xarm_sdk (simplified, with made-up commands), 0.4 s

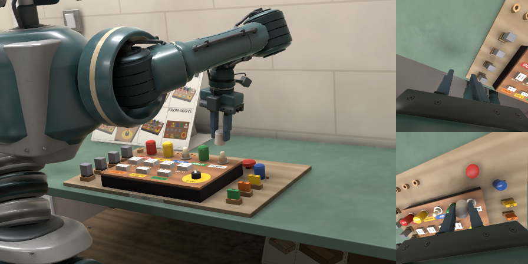R 517 -105 124, 2 13 -99, -8 -99 -13, 28. L 384 351 162, -1 0 -100, 18 -98 0, 39. Base. Camera -730 -902 530, 79 55 -26, 55 -83 -9
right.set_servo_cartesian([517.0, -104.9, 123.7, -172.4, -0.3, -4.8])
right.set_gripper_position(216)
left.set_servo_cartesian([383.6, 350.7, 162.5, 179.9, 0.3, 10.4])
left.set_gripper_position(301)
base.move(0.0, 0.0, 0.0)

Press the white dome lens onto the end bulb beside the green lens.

right.set_servo_cartesian([496.1, -125.9, 119.1, -168.8, 0.0, -4.8])
right.set_gripper_position(158)
left.set_servo_cartesian([383.7, 350.5, 162.5, 179.9, 0.3, 10.4])
base.move(-0.2, -0.2, 0.0)
